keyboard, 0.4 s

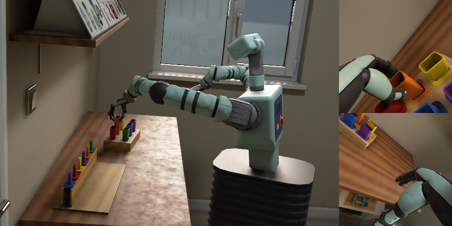R 160 526 2169, 0 100 0, -93 0 36, 81, tips 13 -10 103, 18 89 104, 3 90 105. L -197 576 1983, 1 100 2, 99 0 -13, 20, tips 12 -24 104, 20 -57 105, 6 -56 105. Base. Camera 691, 2 26 97, 100 -8 0

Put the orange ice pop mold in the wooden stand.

L> f22 s1 x14
